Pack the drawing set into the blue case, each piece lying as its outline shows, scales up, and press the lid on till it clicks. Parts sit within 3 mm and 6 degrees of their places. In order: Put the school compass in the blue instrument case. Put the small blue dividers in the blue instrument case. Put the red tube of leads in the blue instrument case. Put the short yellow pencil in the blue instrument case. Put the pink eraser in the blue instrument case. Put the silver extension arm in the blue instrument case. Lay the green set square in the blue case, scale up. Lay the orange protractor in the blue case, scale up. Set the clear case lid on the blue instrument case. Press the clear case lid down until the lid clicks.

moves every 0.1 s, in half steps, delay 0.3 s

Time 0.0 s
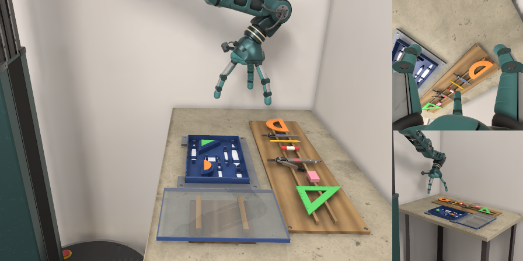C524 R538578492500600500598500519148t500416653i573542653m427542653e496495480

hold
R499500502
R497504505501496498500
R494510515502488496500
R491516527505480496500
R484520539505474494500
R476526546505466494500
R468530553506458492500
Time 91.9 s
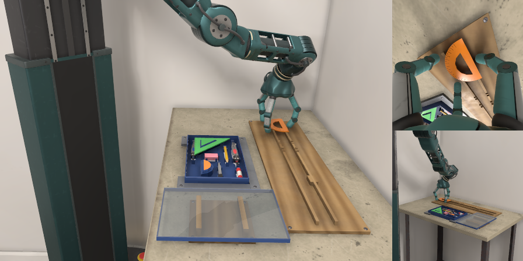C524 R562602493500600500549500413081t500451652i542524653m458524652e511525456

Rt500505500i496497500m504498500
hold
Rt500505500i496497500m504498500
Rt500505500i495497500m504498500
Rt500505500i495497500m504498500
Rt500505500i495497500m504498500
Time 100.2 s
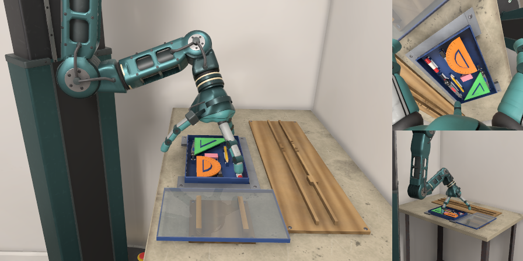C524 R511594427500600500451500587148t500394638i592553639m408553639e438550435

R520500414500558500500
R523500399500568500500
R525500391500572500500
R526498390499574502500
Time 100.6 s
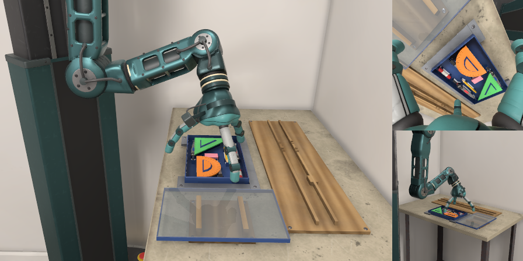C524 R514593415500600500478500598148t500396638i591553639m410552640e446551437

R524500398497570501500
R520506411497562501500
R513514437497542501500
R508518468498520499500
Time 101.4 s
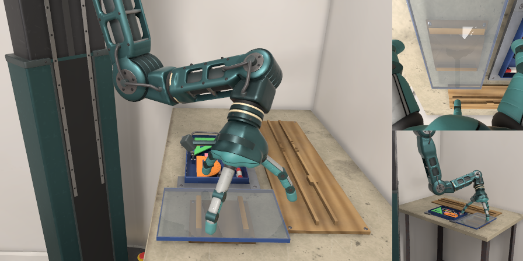C524 R521597383500600501550499587148t500396638i591553639m410552640e471549427

R501510498
R501518498498502499500
R501522498
R500520500
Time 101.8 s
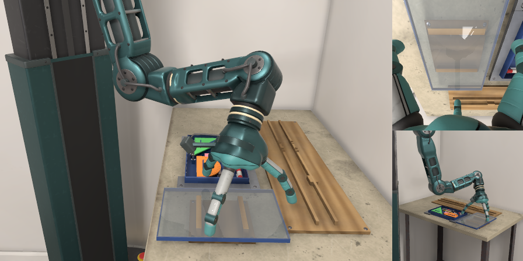C524 R521598383500600500550500587148t500396638i591553639m410552640e471549427

R500514500
R500510500
R500506500
hold
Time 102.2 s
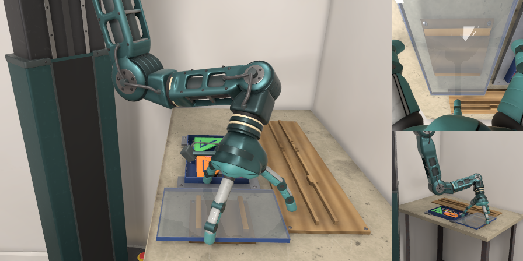C524 R521602383501600500551500586148t500396638i591553639m410552640e470549427

hold
hold
Rt500503503i496497503m505497504
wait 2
Rt500504503i497498502m504497503
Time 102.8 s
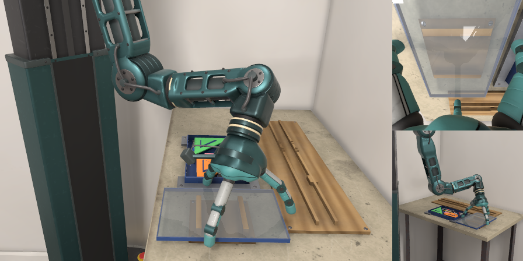C524 R521602383501600500551500586148t500396639i591552640m410552640e470549427

Rt500504503i494497504m505497504
Rt500504503i495497504m505497504
Rt500504503i496498504m504498504
Rt500504503i496498503m502499501
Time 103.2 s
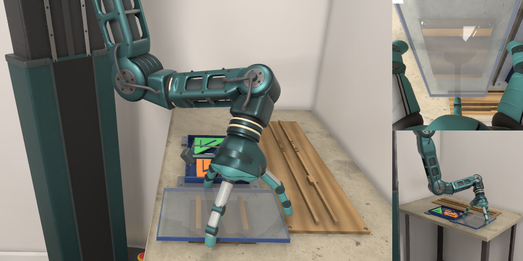C524 R521602383501600500551500586148t500401643i586549643m416548645e470549427

Rt500504503i495497504m500500499
Rt500501500i496498502m505497502
Rt500505502i491495504m511494506
Rt500509503i486492506m517490508
R500498500t500511504i485491506m517490507
R498492499m515491506
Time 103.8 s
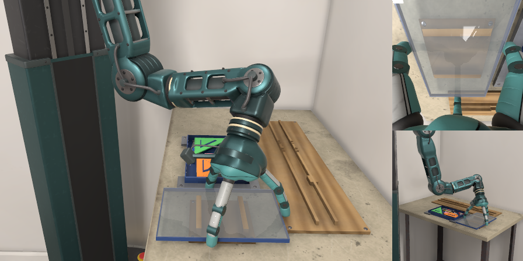C524 R521602383501600500551500586148t500404645i582547647m419547647e470549427

R498482499t500510504
R500472500m512492505
R500470500t500511505i487491506m512492505
R502470501
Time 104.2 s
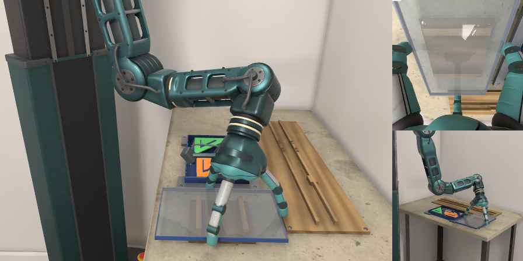C524 R521601383501600500551500586148t500405645i580546648m423544649e470549427

R500478500i487491506m512492505
R500490500i487491506m512492505
Ri487491506m512492505
Ri487490506m511492505
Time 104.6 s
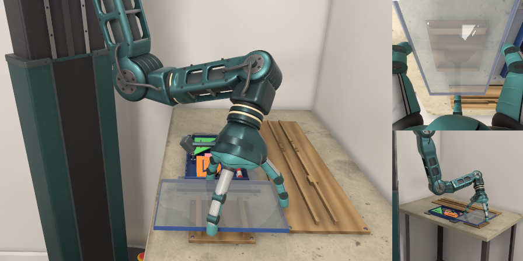C524 R521595383501600500551500586148t500405646i580546648m423544649e471549427

Ri487490506m511492505
R499500506499494502500i487490506m511492505
R498500521499486502500i487489506m511492505
R495498545500470500500i488489506m511492505
R491498574500450500500t501512505i488489506m510492505
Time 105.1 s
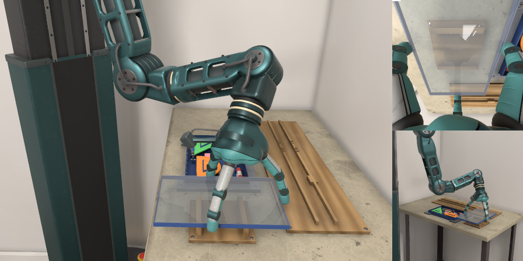C524 R521594383501600500551500586148t500405646i580546648m423544650e471549427

R488500600500434500500i488489506m510492505
R488500618503422499500t501512504i488489506m510492504
R486500626503414499500t501511504i488488506m510491504
R485500628501412498500t501512504i488488506m510492504
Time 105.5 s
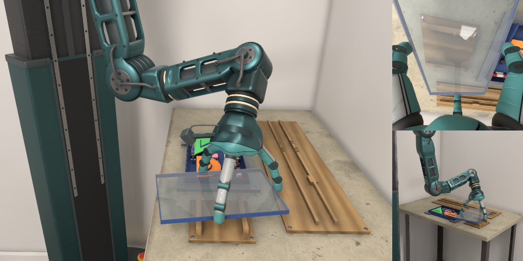C524 R519594395500600499524501597148t500405646i580546648m423544650e460551434

R487500629501414498500t501512505i488488506m510492504
R487500629503414499500t501512505i488488506m509492504
R486504621502418501500t501512505i488488506m509492504
R489508607503428499500t501512505i488488506m509492504
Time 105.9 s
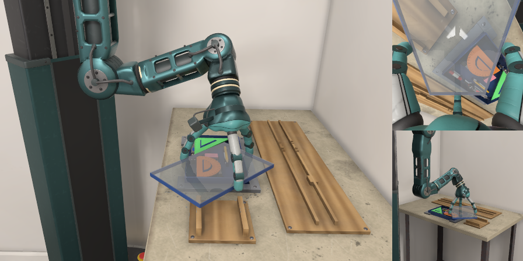C524 R516594425501600499455501589148t500406646i580546647m423544650e444551436

R492514579503448499500t501512505i488487506m509492504
R496522543503472499500t501512505i488487506m509492504
R499526515502490501500t501512505i488487506m508492504
R501524503t501512505i488487506m508492504
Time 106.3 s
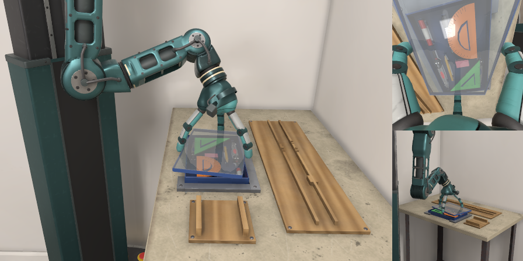C524 R514595446501600499418501558148t500406646i580546648m423544650e439550431

R500518500t501512505i488487506m508492504
R500514500t501512505i488487506m508492504
R500510500t501512505i488487506m508493504
Rt501512505i488487506m507493504
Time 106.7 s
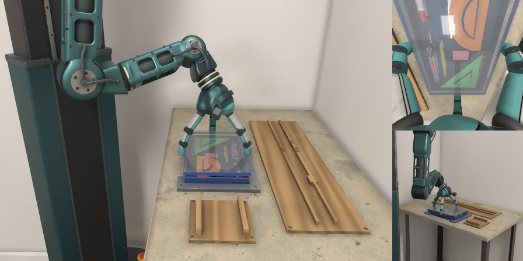C524 R514600450501600500414501551148t500406646i580546648m423544650e439550430

Rt501513505i488487506m507493504
Rt501512504i488486506m507493503
Rt501512504i488486506m507493503
Rt501506503i494493504m504496502
Rt500500501i500500501m500500501
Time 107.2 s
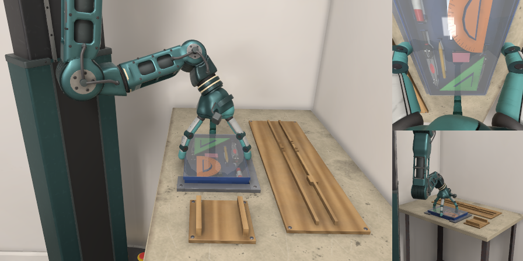C524 R514602450501600500414501551148t500405646i580546647m423545649e439550430

Rt500499500i501501500m499501500
Rt500499499i501501499m499501499
Rt500498498i501501498m498501498
Rt500498498i502501498m498501498
Rt500493494i506504494m492505493
Rt500496497
Ri504502497
hold
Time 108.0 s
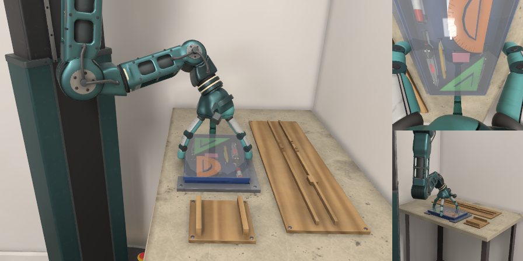C524 R514602450501600500414501551148t500402644i583548645m419546647e439550430

R500496500
R500488500
R500480500
R500472500
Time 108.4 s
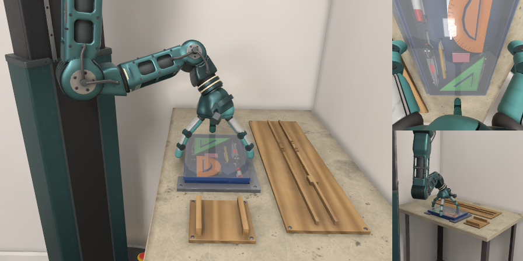C524 R514602450501600500414501551148t500398641i588551641m413550642e439550430

R500474500
hold
hold
hold
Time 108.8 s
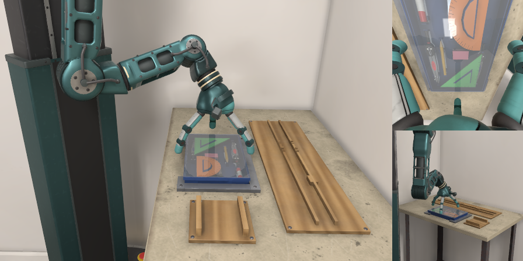C524 R514597450501600500414501551148t500398641i588551642m413550641e439550430

R501500489t500507505i494497505m504498504
R500500478t500512508i489494508m509495507
R501500473t500512508i488493509m510494508
R501500476499500502500t500510506i489493507m511494507
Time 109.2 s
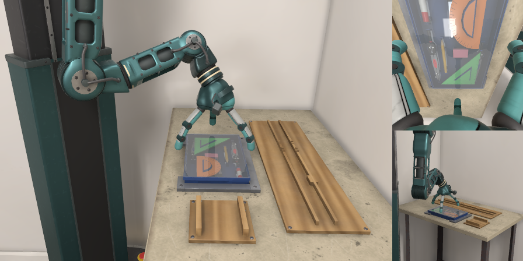C524 R514596449501600500414501551148t500398641i588551642m413550641e439550430

R501498480t500508504i490494504m510494505
R502498483t500507502i490494502m509495503
R500500487t500506501i494496501m507496502
R500502491t500505500i495497500m506496501
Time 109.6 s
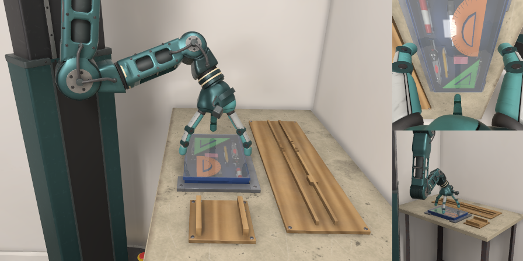C524 R514596444500600500414500551148t500412650i575543651m424544650e437550431

R500506496t500505500i497498500m505497500
R501510498m504498500
R500514500t500503500
R500514500t500500501i498499501m502499501
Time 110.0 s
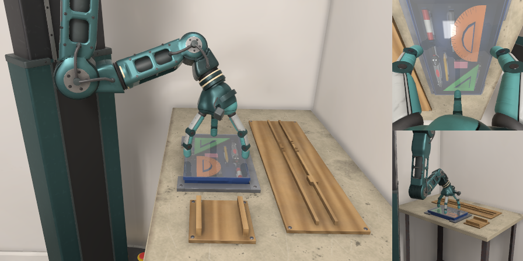C524 R514597442500600500414500551139t500421652i566538652m433539652e436550432

R500514500t500503502i493496502m507496502
R500518500t500509502i487493502m513493502
R500522500t500513502i482490503m518490503
R498522499
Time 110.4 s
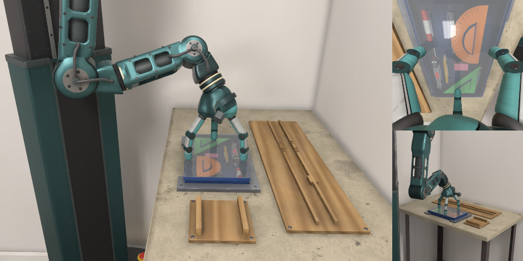C524 R514598442500600500414500551134t500424653i565537652m435537652e436550432

Rt500510501i485491502m515492502
Rt500506501i488493502m511494502
Rt500503501i491495502m508495502
Rt500502500i493496502m506497501
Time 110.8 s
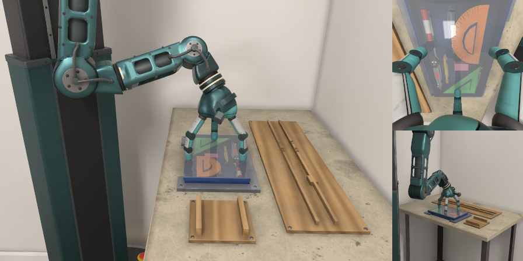C524 R514598442501600500414500551131t500427653i565537652m436537652e436550432

R498520499i494497502m505497501
R498506499t500499500i497498502m502499501
R498488499t500495500i502501501m497501501
R497458501t500493499i505503500m494504500
R496432500t500494499i506504499
R488418498
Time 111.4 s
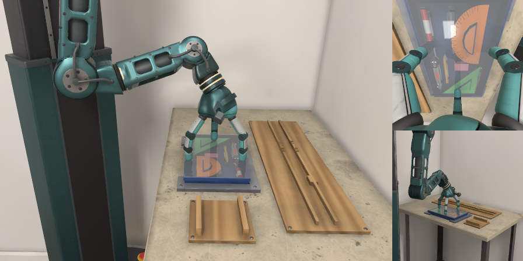C524 R514598441500600500414500551131t500425653i564537653m437537653e436550432

R482416500i502501500
R480428499
R480446499
R487470500
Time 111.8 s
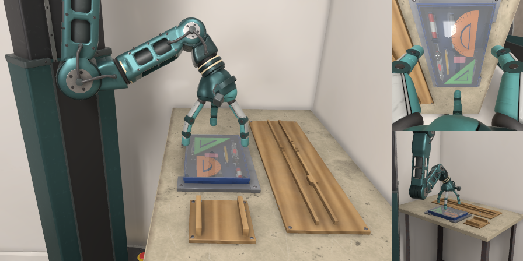C524 R512583441501600500414501551144t500420652i569540652m431540652e439550432

hold
hold
hold
hold
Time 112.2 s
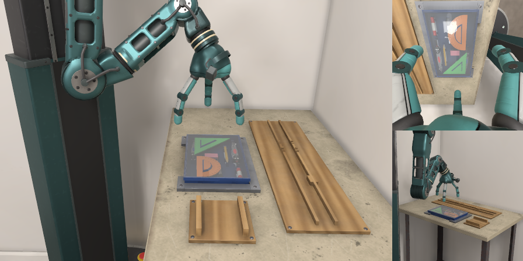C524 R509574441501600500414500551145t500419652i570541653m431540652e440551432

hold
hold
hold
hold
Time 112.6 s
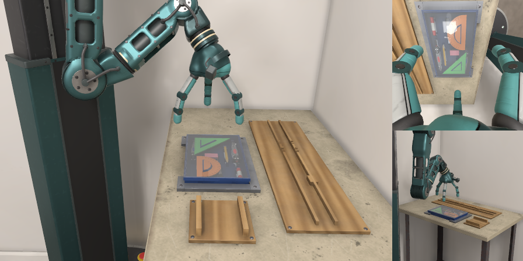C524 R509574441500600500414500551145t500419652i570541653m431540652e440551432

hold
hold
hold
hold
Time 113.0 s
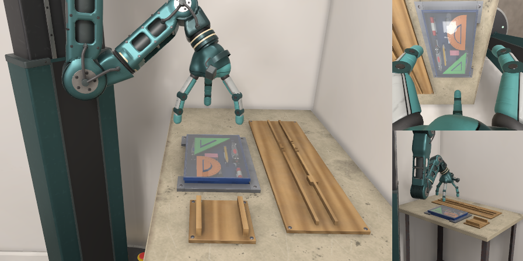C524 R509574441500600500414500551145t500419652i570541653m431540652e440551432

done
